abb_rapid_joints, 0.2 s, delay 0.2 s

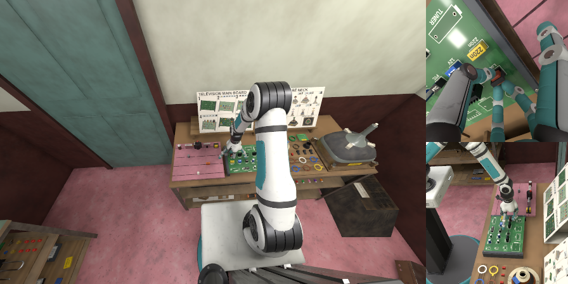R joints 0 44 110 0 26 4, 547 3 66, 0 0 -100, 100 -5 0, 18, tips 0 -18 146, 89 -29 145, 8 15 146, -8 15 146, -89 -29 145. Torso joints 671. Base. Camera 17 181 909, 61 -5 -79, -8 -100 0
MoveAbsJ [-0.3,43.9,110.1,-0.1,25.9,3.5], vmax, fine, tool0;
g_MoveTo 18.3;
Set_thumb [0.0,-17.6,145.8];
Set_index [89.4,-28.6,145.4];
Set_middle [8.3,14.6,145.7];
Set_ring [-8.2,15.0,146.0];
Set_little [-89.5,-29.0,145.5];
Set_torso [670.8];
Set_base [0.0,0.0,0.0];

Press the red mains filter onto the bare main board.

MoveAbsJ [-3.9,41.3,110.2,-0.1,28.4,6.8], vmax, fine, tool0;
g_MoveTo 31.3;
Set_thumb [0.0,-23.1,145.3];
Set_index [107.0,-34.7,134.2];
Set_middle [12.9,18.7,145.2];
Set_ring [-13.7,19.7,146.1];
Set_little [-104.0,-33.6,136.7];
